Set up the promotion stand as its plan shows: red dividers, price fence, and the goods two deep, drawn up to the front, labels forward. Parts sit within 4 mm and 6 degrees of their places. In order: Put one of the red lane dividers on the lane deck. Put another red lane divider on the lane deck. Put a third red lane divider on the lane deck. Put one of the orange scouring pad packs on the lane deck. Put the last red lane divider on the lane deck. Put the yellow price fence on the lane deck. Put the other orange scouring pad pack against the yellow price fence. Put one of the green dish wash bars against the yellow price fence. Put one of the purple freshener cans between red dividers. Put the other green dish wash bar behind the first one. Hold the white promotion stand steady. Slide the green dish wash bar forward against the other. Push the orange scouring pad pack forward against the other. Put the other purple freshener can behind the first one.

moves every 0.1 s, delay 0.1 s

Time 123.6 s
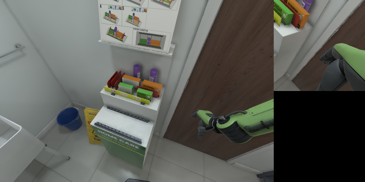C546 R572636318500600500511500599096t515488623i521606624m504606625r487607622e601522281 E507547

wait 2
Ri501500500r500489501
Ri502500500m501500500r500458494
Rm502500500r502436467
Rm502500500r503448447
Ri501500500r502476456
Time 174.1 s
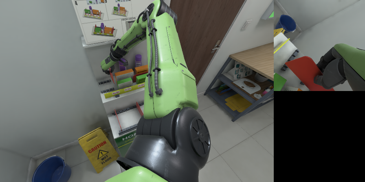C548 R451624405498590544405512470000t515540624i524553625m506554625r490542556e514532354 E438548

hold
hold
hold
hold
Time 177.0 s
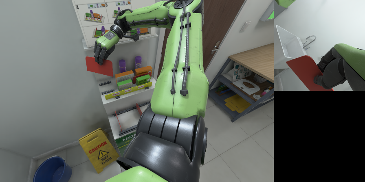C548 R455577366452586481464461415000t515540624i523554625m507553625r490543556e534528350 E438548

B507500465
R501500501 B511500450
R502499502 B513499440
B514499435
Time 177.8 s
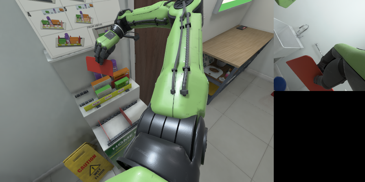C548 R455577366452586481464461415000t515540624i523554625m507553625r490543556e533528350 E438548

R498500499
R498500498
hold
hold
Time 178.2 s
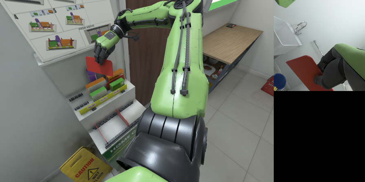C548 R454577366452586481464461415000t515540624i523554625m507553625r490543556e533528350 E438548

hold
Rt501513496i500494498
hold
hold
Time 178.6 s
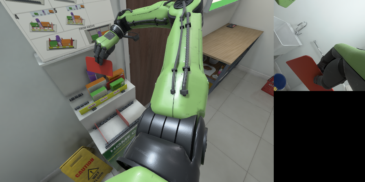C548 R454577366452586481463461415000t515540624i523554625m507553625r490543556e533528350 E438548

hold
R501514497498501500500
R502531495497501500500
R504546494496502500500
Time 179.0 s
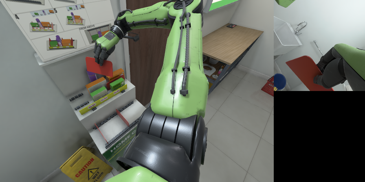C548 R455579366452585481463460416000t516540624i524554625m507553625r490543556e534529350 E438548

R506553492495504500500
R509557490495505500500
R512556489497505500500
R515556490498506500500
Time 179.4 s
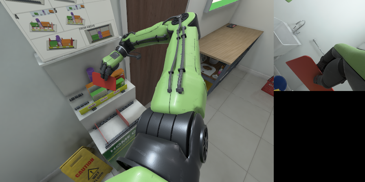C548 R457601362451584477459454421000t516540624i524554625m507553625r490543556e536541352 E438548

R517555492499507499500
R520554495501508499500
R523552497503508498500
R525549500505508497500
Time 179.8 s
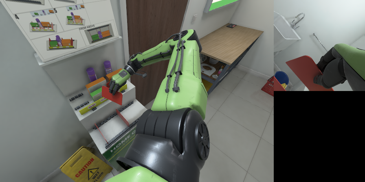C548 R465626358449584481451453426000t516540624i524554625m507553625r490543556e542553351 E438548

R527546503507509497500
R526540507508508497500
R526534510508507496500
R526530513509506495500
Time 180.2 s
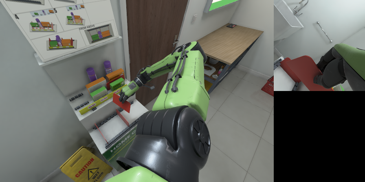C548 R478648361451587497439463430000t516540624i524554625m507553625r490543556e550563348 E438548

R526528515510506495500
R526525518511505495500
R527522520511505495500
R525518521510504495500
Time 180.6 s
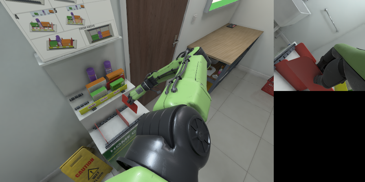C548 R488658367456589512432476431000t516540624i524554625m507553625r490543556e553565346 E438548

R523514519510504495500
R518510517508503495500
R513506512506502496500
R507504506t502513495
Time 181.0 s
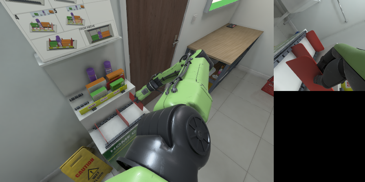C548 R499665377464589528427492433000t516540624i524554625m507553625r490543556e555566344 E438548

R502501502
hold
hold
hold
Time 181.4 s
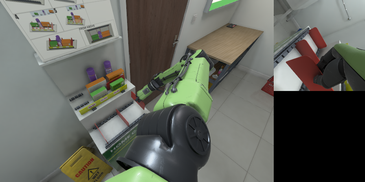C548 R500666378465589529426494433000t516540624i524554625m507553625r490543556e555567344 E438548

hold
hold
R499500499
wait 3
R500501500
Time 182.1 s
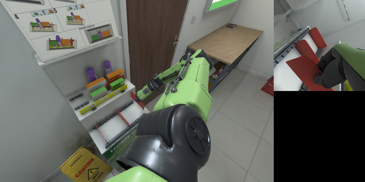C548 R500666378466589529426494433000t516540624i524554625m507553625r490543556e555566344 E438548

R500508500e500508500
R500517500e500517500
R499524500e501522499
R499526501e501524499
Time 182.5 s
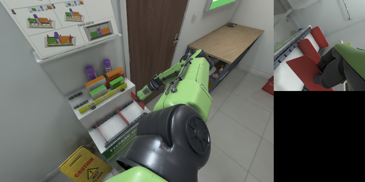C548 R500666378466589530426494433000t516540624i524554625m507553625r490543556e555565345 E438548

R499526501e502524499
R499524500e501523499
R499518500e499520501
R500509501e499511501
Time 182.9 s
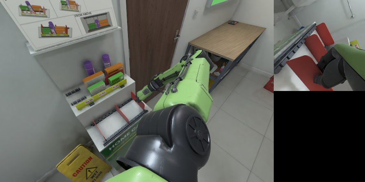C548 R500666378466589530426494433000t516540624i524554625m507553625r490543556e555566344 E438548

hold
R500499499
hold
hold
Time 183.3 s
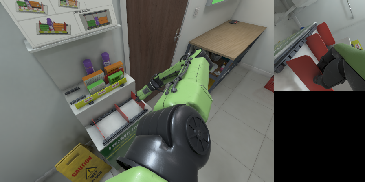C548 R500666378465589529426494433000t516540624i524554625m507553625r490543556e555566345 E438548

R500499500501497499500
R499498500502495497500
R499498499501496498500
hold
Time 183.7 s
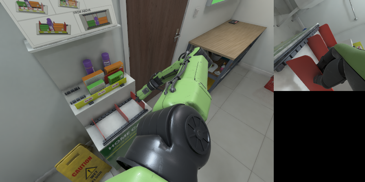C548 R500665378466589529429496429000t516540624i524554625m507553625r490543556e553565345 E438548

hold
hold
R500500500
hold
R500500500
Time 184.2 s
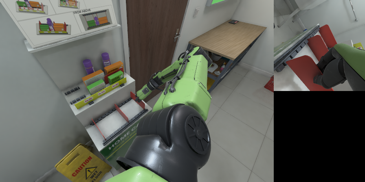C548 R500665378466589529430496429000t516540624i524554625m507553625r490543556e553565346 E438548

hold
hold
R500502500
R500508500e499508501
R500515500e499514501
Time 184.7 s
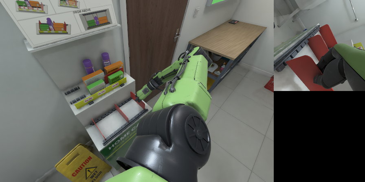C548 R500665378466589529430496429000t516540624i524554625m507553625r490543556e553564346 E438548

R500517501e499516501
R500512501e499512501
R501506499
hold
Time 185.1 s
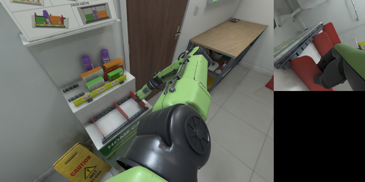C548 R500665378466589529430496429000t515540624i524554625m507553625r490543556e553565346 E438548

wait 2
Rt503511496m499494497
Rt501504499i499497499m499498499
Rt500499500i500501500m500501500
Rt500498500i500502500m500502500
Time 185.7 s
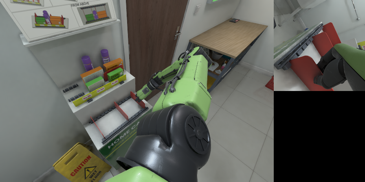C548 R500665378466589529430496429000t515539624i524554625m507554625r490543556e553565346 E438548

Rt500497500i500503500m501503500
Rt500496500i500504500m500504500
Rt500492500i500508500m500509500r500499504
Rr500499505
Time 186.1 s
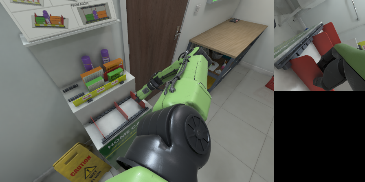C548 R500665378466589529430496429007t515536624i524558625m507557625r490543556e553565346 E438548

Rm499505500r500499505
Rr500499505
Rr500499505
Rr500499504
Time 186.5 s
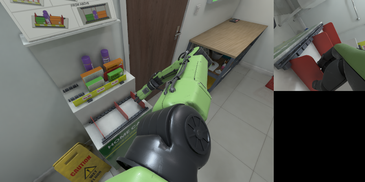C548 R500665378466589529430496429019t515530624i524564625m506564625r490541563e553565346 E438548

hold
hold
R500499500
R500494500e499494501
R500486500e499485501
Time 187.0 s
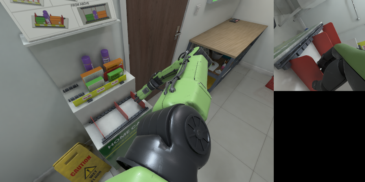C548 R500665378466589529430496429019t515530624i524564625m506564625r490541566e553564346 E438548

R500479499e499479501
R500474498e498476501
R500473499e498476501
R500475499e499477501
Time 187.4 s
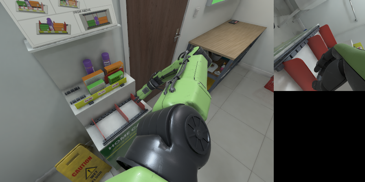C548 R500664378466590528430496429019t515530624i524564625m506564625r490541566e553563346 E438548

R500480499e500478500
R501488499e501485499
R501496499
hold
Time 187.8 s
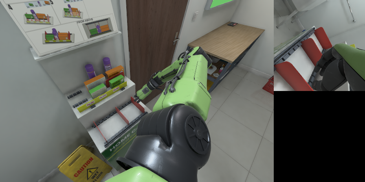C547 R500665378466589529430496429019t515530624i524564625m506564625r490541566e553565346 E438548

hold
hold
hold
B502500495
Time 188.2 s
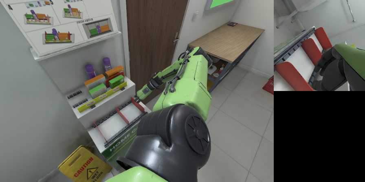C548 R500665378466589529430496429019t515530624i524564625m506564625r490541566e553565346 E438548

B506500481
R500500500 B512500462
B517499448
R501500501 B518499443
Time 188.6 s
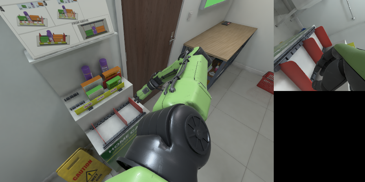C547 R500665378466589529430496429019t515530624i524564625m506564625r490541566e555565346 E438548

B517499448
B512499462
B506500481
R499499499
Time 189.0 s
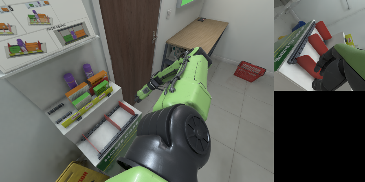C548 R501665378466590529430496429019t515530624i524564625m506564625r490541566e553565345 E438548

hold
hold
hold
hold
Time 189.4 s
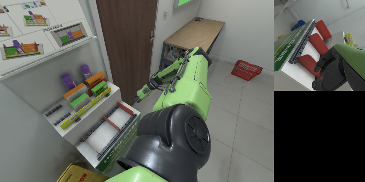C548 R500665378466589529430496429019t515530624i524564625m506564625r490541566e553565346 E438548

hold
hold
R494494506496505497500t500493500i499507500m500507500
R487487513492511494500t500485500i499515500m500515500
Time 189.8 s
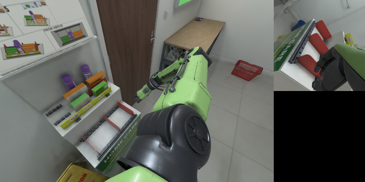C548 R499664379468591528428496431021t515529624i524565625m506565625r490541566e552564347 E438548

R479481518488516492500t500483500i500517500m500518500
R474476521486521490500i500512500m500512500
R471473521486523490500
R469471519486523491500
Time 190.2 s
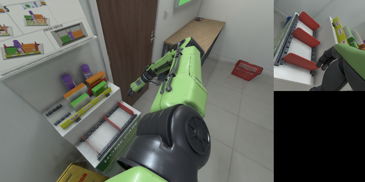C548 R490655387488598515411496456054t515512624i524582625m506582625r490541566e542555352 E438548

R468469518487524492500t500499500
R466468518488525493500
R463468517489526494500
R460467516490527494500
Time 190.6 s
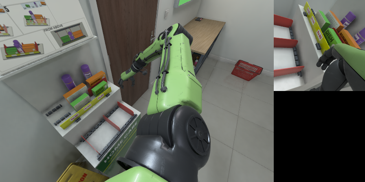C548 R478643394500600501401501487056t515511624i524582625m506582625r490541566e532548354 E438548

R458467515492527495500
R457469515494526497500
R457471514496525498500
R456474513498524499500
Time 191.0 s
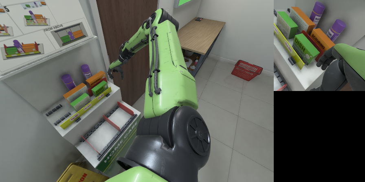C548 R457627401505599488405508530056t515511624i524582625m506582625r490541566e513535355 E438548

R455478512501522500500
R455483512503520501500
R457490511506516501500
R460495509509512502500
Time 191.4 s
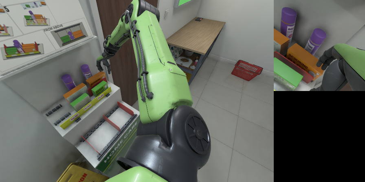C548 R438620406502600491418507556056t515511624i524582625m506582625r490541566e496530352 E438548

R469499506508507502500
R481501503506504501500
R491501502
R498500500
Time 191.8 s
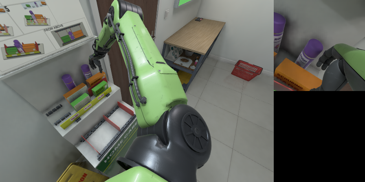C548 R428620408500600499422500563056t515511624i524582625m506582625r490541566e488530350 E438548

hold
hold
hold
hold
R500502500
